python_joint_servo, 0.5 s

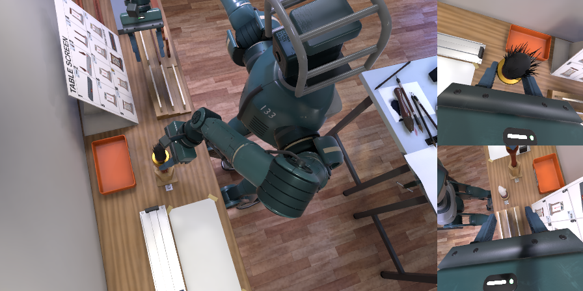R joints 142 70 -121 108 -38 80 -53, 381 -231 274, -1 61 -79, 100 0 -2, 61. L joints 146 15 -128 128 -96 54 110, 423 60 180, 62 1 -79, 2 -100 0, 51. Torso joints 303. Base. Camera 423 352 986, -20 -32 -92, -95 30 10
right.servo_j([2.472, 1.219, -2.114, 1.884, -0.663, 1.394, -0.930])
right.gripper.move(0.061)
left.servo_j([2.541, 0.255, -2.227, 2.227, -1.675, 0.948, 1.921])
left.gripper.move(0.051)
torso.move(0.303)
base.move(0.000, 0.000, 0.000)

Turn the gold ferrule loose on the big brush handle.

right.servo_j([2.472, 1.219, -2.114, 1.885, -0.664, 1.393, -0.929])
left.servo_j([2.420, -0.110, -2.230, 1.702, -1.077, 1.465, 2.494])
left.gripper.move(0.041)
